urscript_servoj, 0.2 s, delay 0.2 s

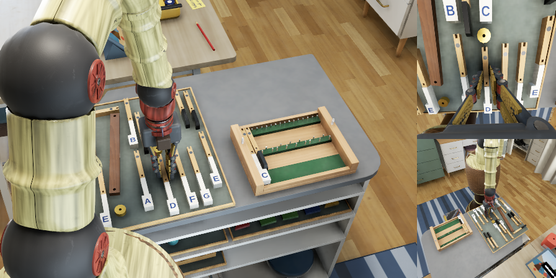R joints 9 27 43 95 0 15 155, 499 -75 757, -1 0 -100, 28 -96 0, 17. Torso joints 252. Base. Camera -278 -196 1754, 66 1 -75, 2 -100 1
servoj([0.1604, 0.4734, 0.7476, 1.6621, 0.0032, 0.2599, 2.6967])
rq_move(223)
set_torso([0.252])
set_base([0.000, 0.000, 0.0000])

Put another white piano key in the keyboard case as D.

servoj([0.1605, 0.4746, 0.7469, 1.6607, 0.0008, 0.2617, 2.6985])
rq_move(255)
